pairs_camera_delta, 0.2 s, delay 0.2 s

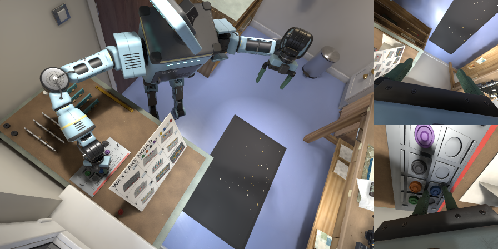R -436 235 1021, -17 61 77, 99 11 13, 34. L 386 -191 927, -23 67 71, 97 25 8, 110. Base. Camera 1974, 18 -39 -90

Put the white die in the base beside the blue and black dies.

R: position x=+1 y=-9 z=-16 grip=-1
